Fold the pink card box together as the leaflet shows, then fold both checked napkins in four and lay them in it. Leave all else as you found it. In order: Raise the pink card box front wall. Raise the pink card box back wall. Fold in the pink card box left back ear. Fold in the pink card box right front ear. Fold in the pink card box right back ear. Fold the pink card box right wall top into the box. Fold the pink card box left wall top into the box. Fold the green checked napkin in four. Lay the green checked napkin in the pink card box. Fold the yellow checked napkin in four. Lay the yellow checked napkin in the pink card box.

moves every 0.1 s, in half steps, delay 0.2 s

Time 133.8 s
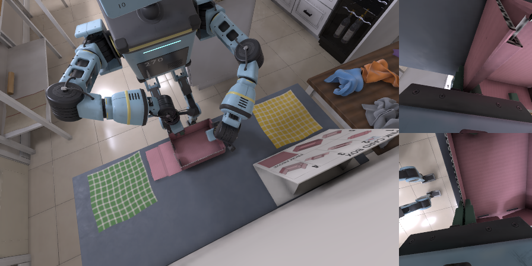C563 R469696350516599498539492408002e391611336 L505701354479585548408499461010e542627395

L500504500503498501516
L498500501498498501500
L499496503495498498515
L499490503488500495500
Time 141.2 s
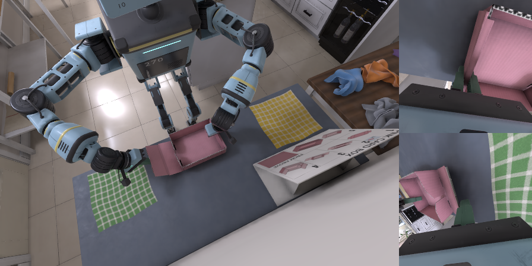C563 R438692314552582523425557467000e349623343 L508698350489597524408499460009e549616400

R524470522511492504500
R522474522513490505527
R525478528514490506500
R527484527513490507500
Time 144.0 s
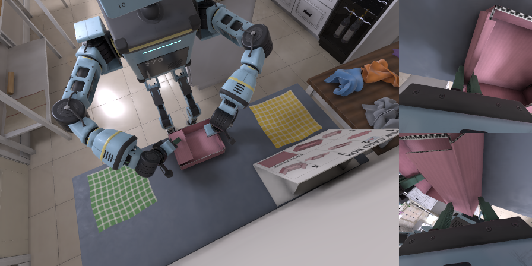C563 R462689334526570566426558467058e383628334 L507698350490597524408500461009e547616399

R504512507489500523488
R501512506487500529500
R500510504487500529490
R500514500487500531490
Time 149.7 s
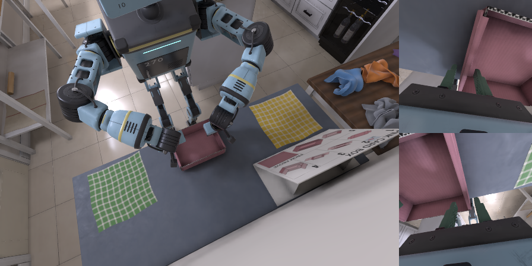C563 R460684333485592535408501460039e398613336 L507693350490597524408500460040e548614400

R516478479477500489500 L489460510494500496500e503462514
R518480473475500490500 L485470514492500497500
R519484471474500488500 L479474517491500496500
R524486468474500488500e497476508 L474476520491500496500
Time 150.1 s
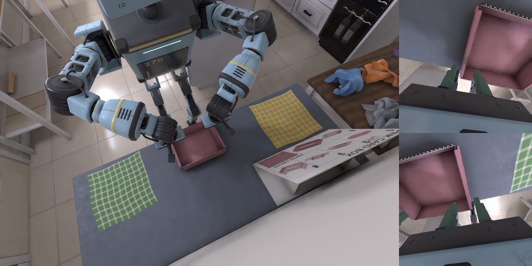C563 R462678329492598519408500460039e395605338 L505681351492598520408501460040e548606402

R527490464475500490500e506480508 L468480521492500497500
R530494461475500490500e512488505 L461484521490500498500
R533498454474500488500e513492505 L457488521489500496500
R537502453474500488500e518496505 L450490520491500496500
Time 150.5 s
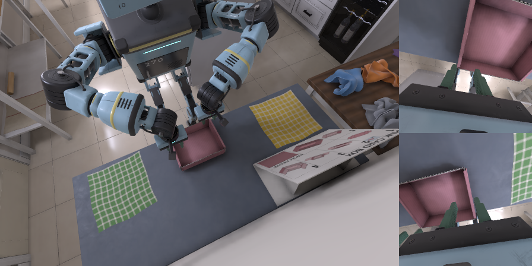C563 R467675321500600499408500460039e395600339 L499676356495599513408501460040e548599405

R538504450474500488500e522498505 L445492519491500496500
R542506446475500490500 L441496516492500497500
R541508448477500489500 L437498513492500497500
R526508467486500494500 L435500508489500496500e454480483
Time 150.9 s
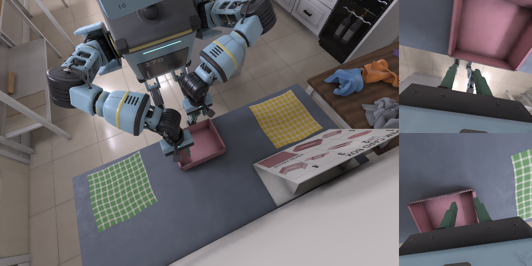C563 R476675310509598480408500460039e399599340 L488674360498600506408501460040e544594405

L430502503489500496500e444478481
R500500500 L426504499492502497500
L422506492492502497500
L420508482489500496500
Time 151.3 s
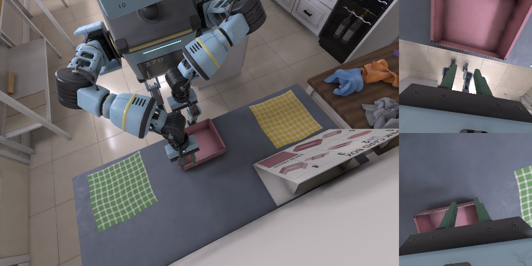C563 R480676305512595472408500460039e403601341 L475675362501600499408500460040e534589401

L423508476489500496500e423502476
L452506484e451502486
L484502495
hold
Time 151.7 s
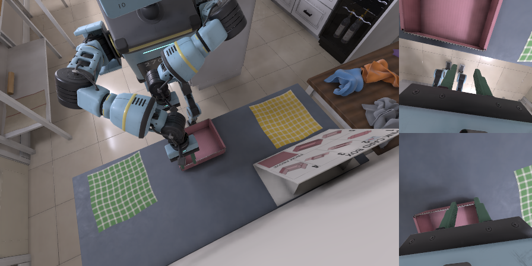C563 R480676305512595472408500460039e403601341 L456676358504600492408500460040e518589395

hold
hold
hold
hold
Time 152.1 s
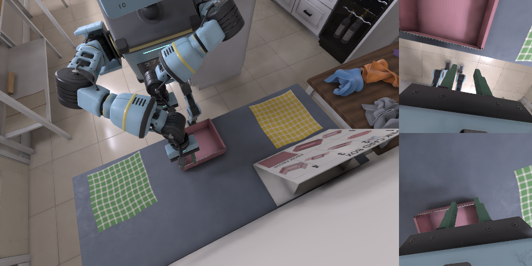C563 R480676305512595472408500460039e403601341 L456676358503600492408500460040e516590395

R498500501
hold
R499500498
hold
hold
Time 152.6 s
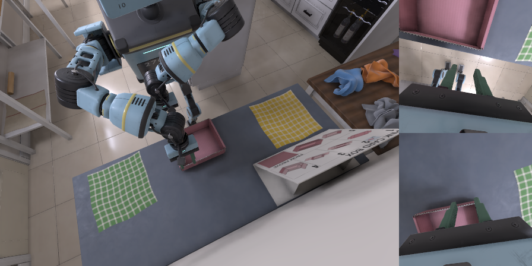C563 R480676305512595472408500460039e403601341 L456676358503600492408500460040e516590395

B500499500
B500496500
B501493500
B502489500
B503485500
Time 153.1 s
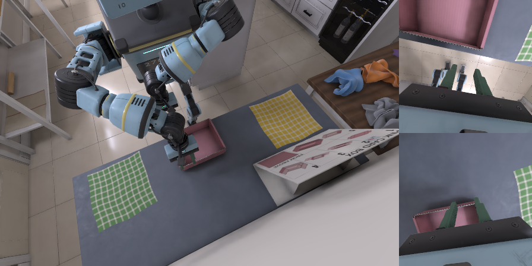C563 R480676304512595472408500460039e402601340 L455676358503600492408500460040e515590395

B504481501
B505477501
B505474501
B505472500
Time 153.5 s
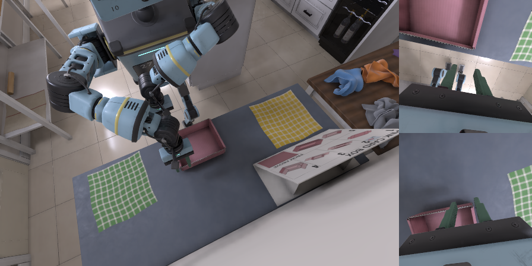C563 R475676301512595472408500460039e397601337 L450676354503600492408500460040e510590391

B506470500
B507467501
B507465501
B507464501
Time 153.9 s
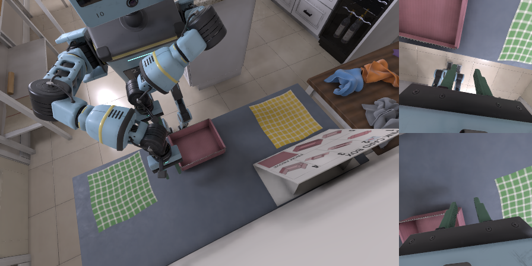C563 R464676294512595472408500460039e387601330 L440676347503600492408500460040e500590384

B507463501
B507462501
B507462501
B508462501
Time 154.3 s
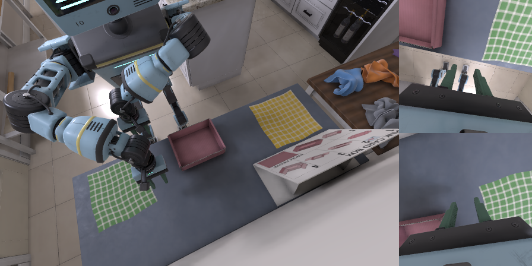C563 R452676285512595472408500460039e374601320 L427676338503600492408500460040e487590375

B508463501
B507464501
B506466501
B506467501
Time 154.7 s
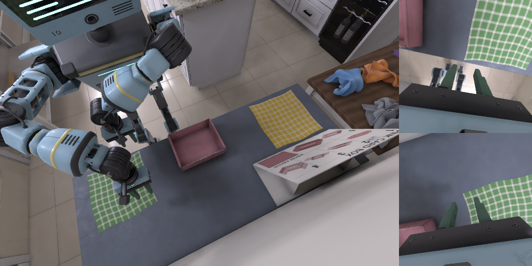C563 R440676276512595472409500459039e361601310 L415676329503600492408500460040e473590366

B506469500
B506472500
B505475501
B504478501
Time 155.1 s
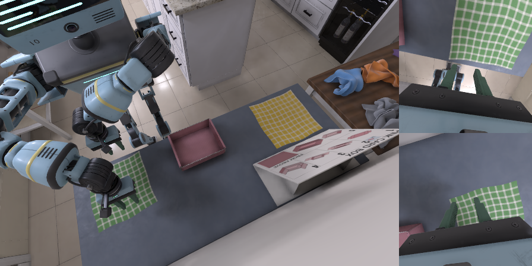C563 R426676267512595472409500459039e349601302 L401676320504600492409500459040e461590357

B503482500
B503485500
B502488500
B502492501
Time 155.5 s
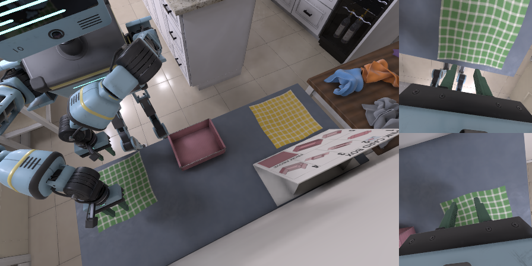C563 R419676261512595472409500459039e341601296 L394676315504600492409500459040e453590352

hold
hold
hold
hold
